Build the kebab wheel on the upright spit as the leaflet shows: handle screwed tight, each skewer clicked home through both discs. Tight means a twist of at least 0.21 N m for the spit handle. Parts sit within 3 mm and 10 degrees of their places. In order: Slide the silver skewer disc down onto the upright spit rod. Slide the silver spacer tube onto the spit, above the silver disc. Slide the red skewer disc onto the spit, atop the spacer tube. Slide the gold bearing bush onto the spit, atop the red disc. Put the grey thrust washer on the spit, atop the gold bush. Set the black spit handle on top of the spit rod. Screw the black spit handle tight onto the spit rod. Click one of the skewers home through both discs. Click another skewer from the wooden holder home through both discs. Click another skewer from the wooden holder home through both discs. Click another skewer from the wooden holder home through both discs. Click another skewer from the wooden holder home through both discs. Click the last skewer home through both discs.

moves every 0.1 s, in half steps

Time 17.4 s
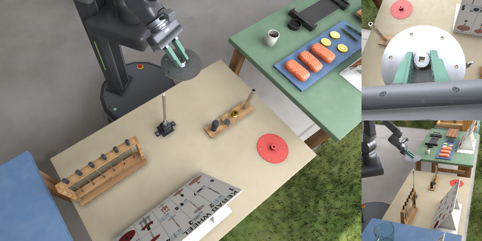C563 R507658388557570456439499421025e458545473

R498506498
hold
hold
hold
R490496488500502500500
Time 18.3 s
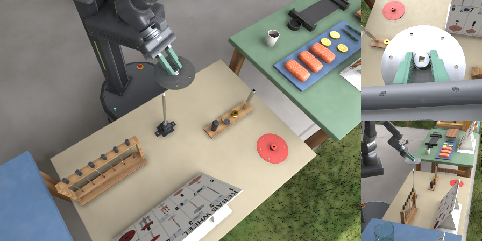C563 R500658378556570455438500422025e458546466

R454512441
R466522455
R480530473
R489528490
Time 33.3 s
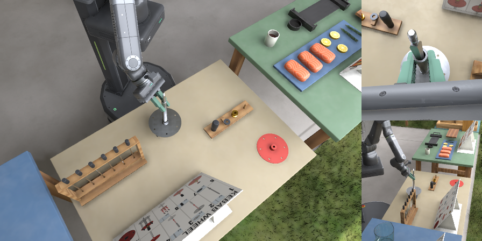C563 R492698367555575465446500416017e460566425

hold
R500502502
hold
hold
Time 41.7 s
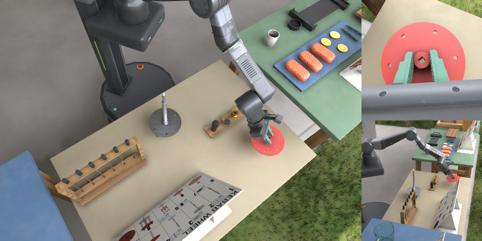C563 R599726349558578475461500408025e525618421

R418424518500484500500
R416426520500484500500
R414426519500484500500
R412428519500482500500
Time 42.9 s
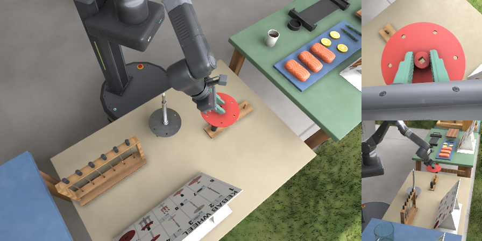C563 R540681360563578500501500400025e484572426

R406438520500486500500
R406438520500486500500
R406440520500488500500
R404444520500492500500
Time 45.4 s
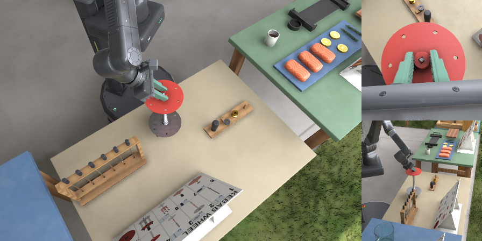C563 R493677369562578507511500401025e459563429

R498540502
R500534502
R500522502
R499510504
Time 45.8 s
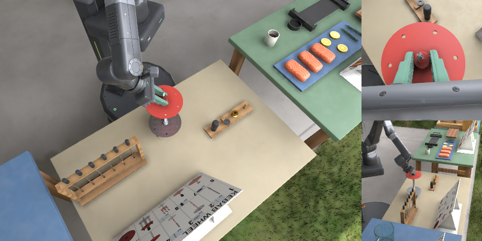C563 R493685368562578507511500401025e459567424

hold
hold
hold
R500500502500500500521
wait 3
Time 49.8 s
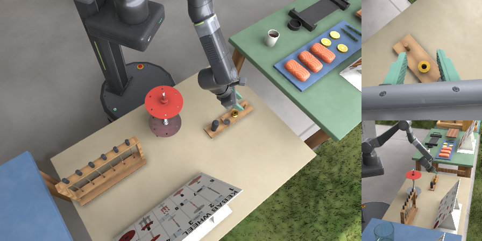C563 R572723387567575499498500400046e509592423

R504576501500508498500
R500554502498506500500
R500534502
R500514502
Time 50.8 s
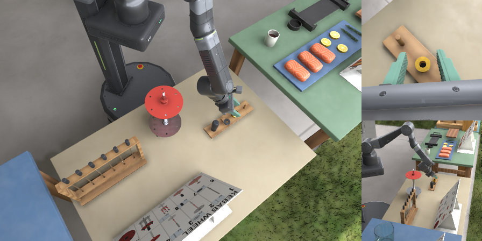C563 R572735387567574496495500400046e513603418

R498532502
R498530502
R500524502
R500516502
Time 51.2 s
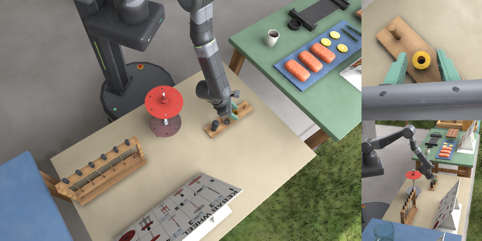C563 R572742387567574496495500400046e514609415

R500506502
hold
hold
R497498504500500500460
R497498504500500500460
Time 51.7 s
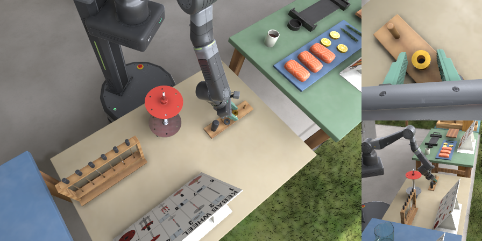C563 R572743387567574496495500400046e515610415

R500498502500500500460
R500498502500500500464
hold
hold
R500488502
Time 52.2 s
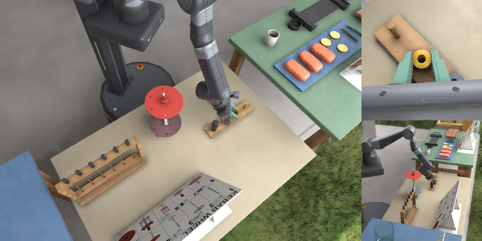C563 R572743387567575497495500400027e515610415

R500466502
R494440501
R484414498500502500500
R470402496500504500500
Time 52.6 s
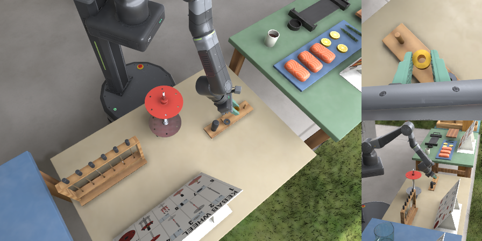C563 R571731386567574496494500400027e511600419

R455400491500506500500
R443406489500508500500
R433412486500510500500
R427416485500512500500
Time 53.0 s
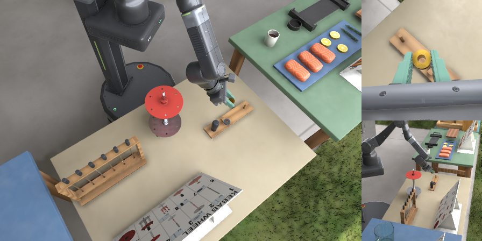C563 R559711384566574492488500401027e500582425

R422420482500514500500
R420424482500514500500
R418428484500514500500
R416430483500514500500
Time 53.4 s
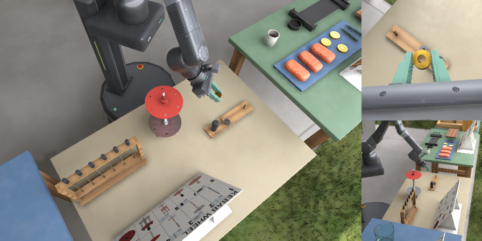C563 R544696380566574486479500402027e485568432

R414430481500516500500
R412432481500518502500
R410434480500518502500
R410436480500518500500
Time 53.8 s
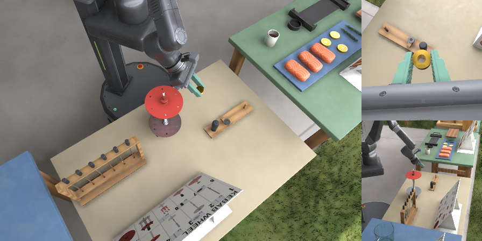C563 R522679375563575477465500406027e472558441

R410436480500518500500
R410442480500520500500
R412448479500520502500
R422462482500516502500
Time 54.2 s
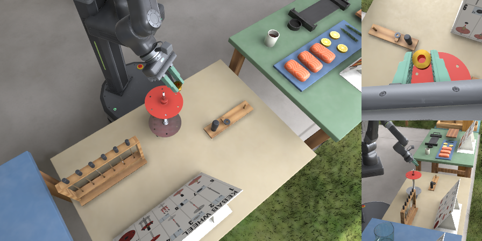C563 R502666370559575468452500412027e461552451

R437482487500514500500
R459504490498510500500
R482520495
R496520501
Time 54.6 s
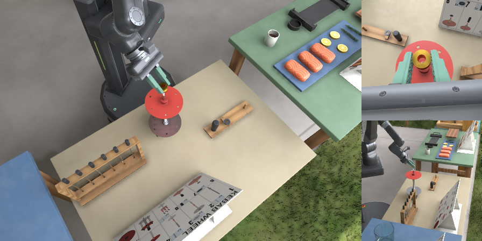C563 R492666367556574464446500416027e458551451

hold
R502500502
hold
hold
hold
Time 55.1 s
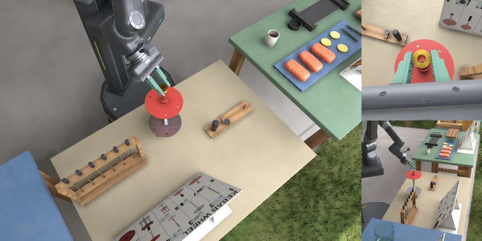C563 R492668367556574464446500416027e458552450

R500508502
R500518502
R500522502
R500524502
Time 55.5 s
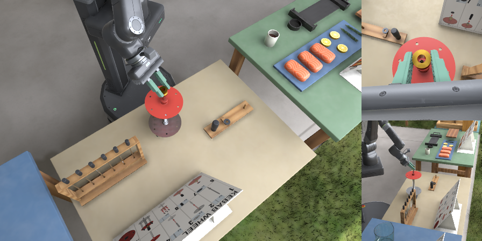C563 R492672367556574463446499416027e458553447

R500534502
R500544502
R500538502
R500528502
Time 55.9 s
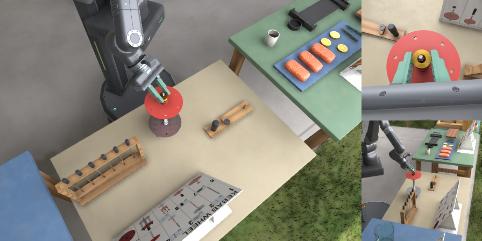C563 R492680367556574463446500416027e459556440

R499514504
hold
hold
R502500502
R502500502502500500519
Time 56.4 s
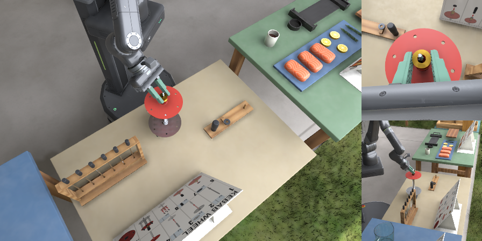C563 R492681367556574463446500416027e459557439

hold
hold
hold
hold
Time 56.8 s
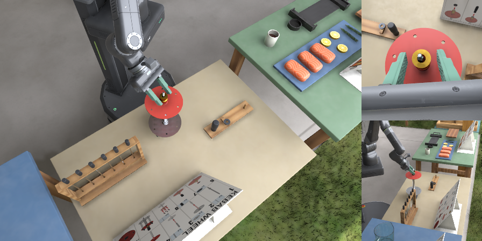C563 R492682367556575464446500416046e459557438

hold
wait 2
R500478502
R502454502
R505428505498504500500
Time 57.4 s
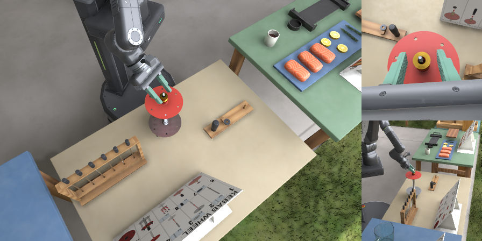C563 R492678367556575464446500416046e459555442

R509412505
R520422513
R537448520
R555486526500496500500
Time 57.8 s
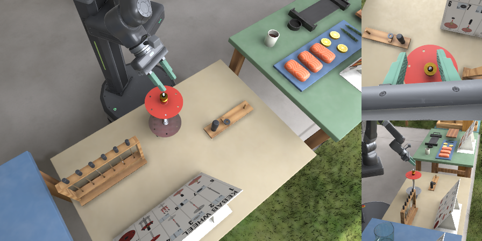C563 R497661370556574463444500417046e459549457

R568518534500494500500
R573548537500494498500
R575566540
R571576537
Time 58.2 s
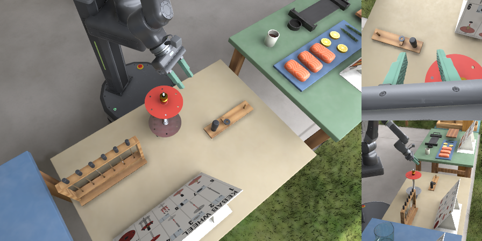C563 R513670377557574465448500415046e466551453

R568580534498500500500
R564582532498500498500
R562584530
R563584528498502498500
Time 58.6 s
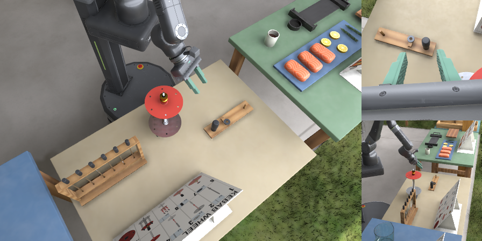C563 R527689384558574464447500415046e477559441

R565582524498504498500
R566582518
R565584510498504498500
R567584500498504498500
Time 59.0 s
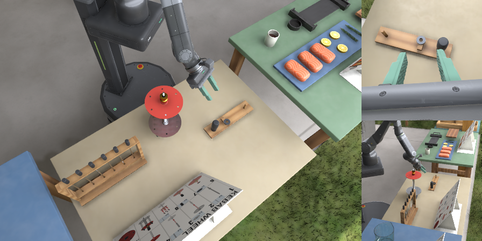C563 R542708388557573462445500417046e490574427

R567582488498506498500
R565574469499508496500
R560568452498510498500
R548560447498508498500
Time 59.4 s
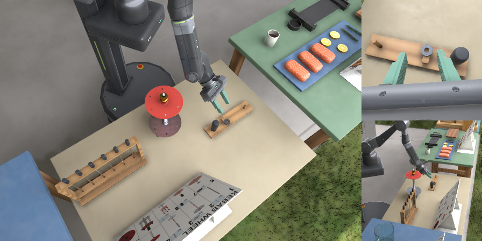C563 R556725382555573459440500420046e502592417

R537552455498506498500
R521540471498506498500
R508530487
R501514496
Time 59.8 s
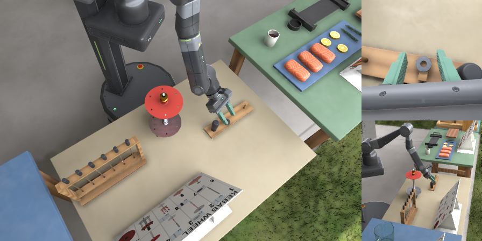C563 R562735375554572456437500422046e506603413

hold
hold
hold
hold
R500512502
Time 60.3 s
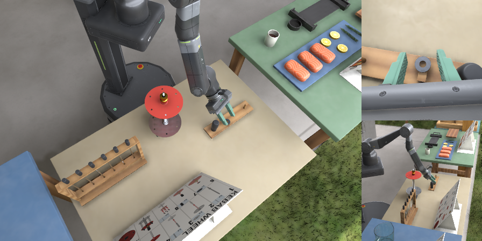C563 R562736375554572456437500422046e506603412

R500526502
R498526502
R498518502
R500510502
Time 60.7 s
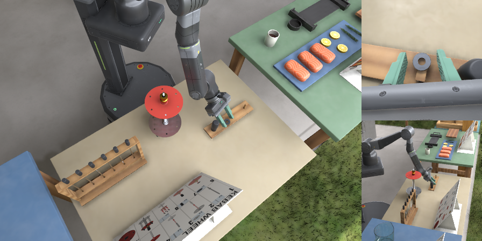C563 R562742375554572456437500422046e507608410

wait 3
R498498502500500500460
R498498502500500500460
R500498502500500500460
hold
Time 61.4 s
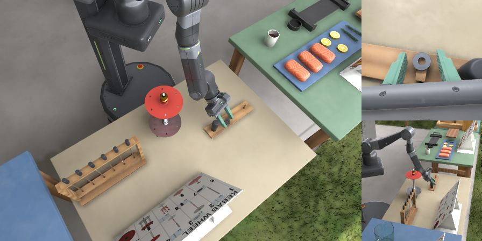C563 R562742375554572456437500422042e507609410

hold
R498496502500500500469
hold
R500498502
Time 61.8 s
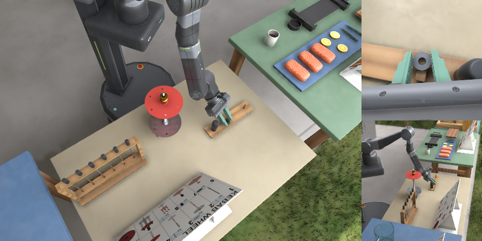C563 R562742375554572456437500422028e507608410

R499488504
R499468504
R490444511500498500500
R476424525500494500500
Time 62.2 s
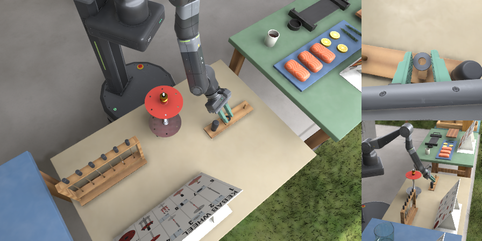C563 R560733377555572457438500422028e506602412

R462416541500492500500
R450420553500490500500
R442426560500490500500
R440432564500488500500
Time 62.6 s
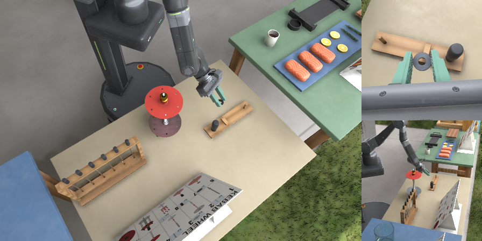C563 R549716388558572461444500417028e497584421

R438436565500488500500
R434438565500488500500
R431436558500488500500
R426434550500490500500
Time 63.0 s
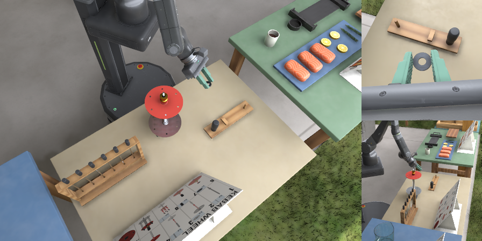C563 R536704399561572465450500413028e485569430

R425430531500494500500
R423426513
R425426491
R428426469500504502500
